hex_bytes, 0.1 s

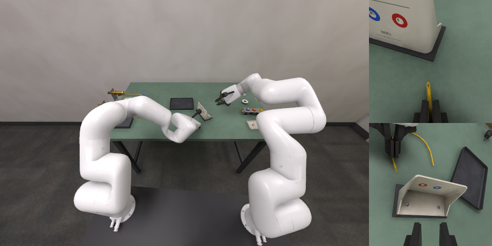R 251 553 715, -69 71 12, -38 -50 78, 20. L 93 677 605, 51 71 49, 69 0 -72, 4. Camera 705, 0 74 67, 100 0 0

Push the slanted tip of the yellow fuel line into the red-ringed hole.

8057FD8137EE7F57ECC6E82A7F77D5800800800FFF
